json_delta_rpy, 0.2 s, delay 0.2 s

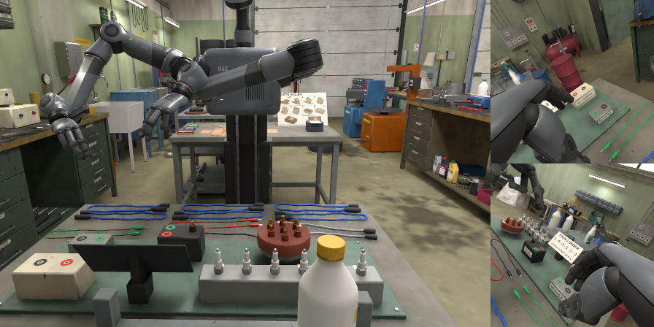R 425 -473 227, 16 38 -91, 81 48 34, 24, tips 17 27 124, 25 67 124, 6 67 124, -13 40 67. L 428 -231 289, 9 -28 -96, -97 20 -15, 96, tips 17 13 122, 29 -106 123, 6 -107 125, -13 -40 67. Base. Camera 1361 107 473, -96 -8 -28, -8 100 -1

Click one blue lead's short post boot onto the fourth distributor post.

{"left": {"position": {"x": -23.1, "y": 11.1, "z": -17.9}, "rotation": {"roll": 3.4, "pitch": 2.3, "yaw": 6.1}}}
